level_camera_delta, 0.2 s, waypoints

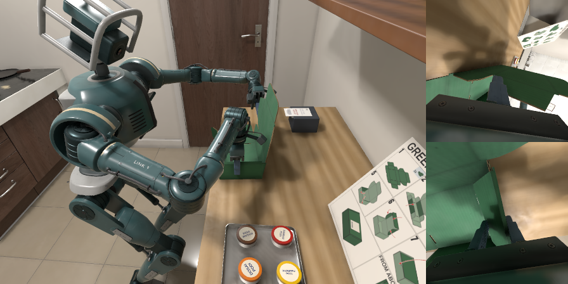R 50 593 685, 1 100 1, -5 1 -100, 38. L 170 529 936, 3 48 -87, 3 -87 -48, 0. Base. Camera 1417, -4 57 82, 100 6 0

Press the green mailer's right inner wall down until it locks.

R499504497498501501492 L498500500500500500500 B500500500
